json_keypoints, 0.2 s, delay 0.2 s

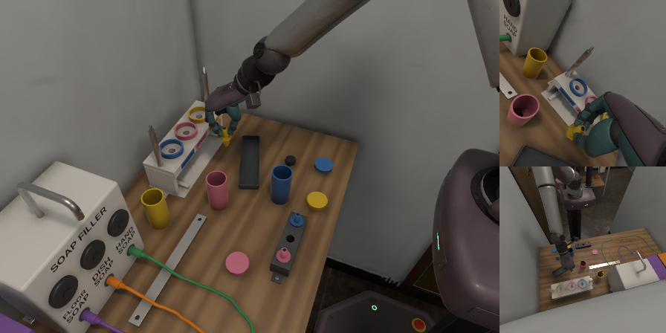R 622 -136 166, -1 -7 -100, 96 27 -3, 8, tips 15 34 124, 24 57 126, 6 57 125, -10 42 56, -22 42 51. Base. Camera 309 440 735, 27 -63 -73, -92 -39 0
{"arm": {"points": [622.8, -128.0, 286.2, 608.5, -139.8, 166.8, 635.3, -132.3, 166.1], "thumb": [15.1, 34.0, 124.1], "index": [23.7, 56.5, 125.5], "middle": [6.2, 57.0, 125.1], "ring": [-10.0, 42.1, 56.1], "little": [-21.9, 41.9, 51.0]}, "base": [0.0, 0.0, 0.000]}

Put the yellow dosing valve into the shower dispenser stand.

{"arm": {"points": [724.8, -188.0, 305.2, 715.1, -202.4, 186.0, 734.4, -197.0, 185.5], "thumb": [16.2, 44.0, 120.8], "index": [23.0, 50.5, 123.3], "middle": [6.0, 51.9, 122.9], "ring": [-10.4, 41.6, 56.7], "little": [-21.5, 41.9, 50.8]}, "base": [-0.1, 0.0, 0.000]}
